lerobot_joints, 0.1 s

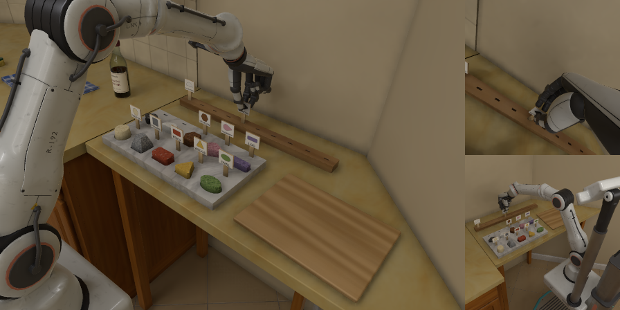R joints -5 28 83 -18 34 4, 805 68 96, 5 0 -100, 100 -3 5, 14, tips 21 49 177, 33 85 178, 9 84 178, -14 57 94, -30 55 85. Torso joints 484. Base. Camera -27 -471 604, 67 46 -58, 59 -80 4
{"j1.pos": -4.9, "j2.pos": 27.8, "j3.pos": 82.8, "j4.pos": -17.9, "j5.pos": 34.4, "j6.pos": 4.3, "grip.pos": 10, "thumb_x.pos": 21.3, "thumb_y.pos": 49.3, "thumb_z.pos": 176.7, "index_x.pos": 33.5, "index_y.pos": 85.0, "index_z.pos": 177.6, "middle_x.pos": 8.9, "middle_y.pos": 83.7, "middle_z.pos": 178.0, "ring_x.pos": -14.3, "ring_y.pos": 57.0, "ring_z.pos": 93.6, "little_x.pos": -30.2, "little_y.pos": 55.2, "little_z.pos": 84.6, "t1.pos": 484.0, "forward.pos": 0.0, "left.pos": 0.0, "turn_left.pos": 0.0}

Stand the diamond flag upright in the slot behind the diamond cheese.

{"j1.pos": -4.9, "j2.pos": 28.1, "j3.pos": 83.3, "j4.pos": -17.9, "j5.pos": 33.5, "j6.pos": 4.9, "grip.pos": 4, "thumb_x.pos": 21.3, "thumb_y.pos": 54.4, "thumb_z.pos": 176.7, "index_x.pos": 33.5, "index_y.pos": 81.4, "index_z.pos": 177.6, "middle_x.pos": 8.9, "middle_y.pos": 78.7, "middle_z.pos": 178.0, "ring_x.pos": -14.3, "ring_y.pos": 57.7, "ring_z.pos": 92.9, "little_x.pos": -29.8, "little_y.pos": 55.1, "little_z.pos": 84.7, "t1.pos": 484.1, "forward.pos": -0.1, "left.pos": -0.1, "turn_left.pos": 0.0}
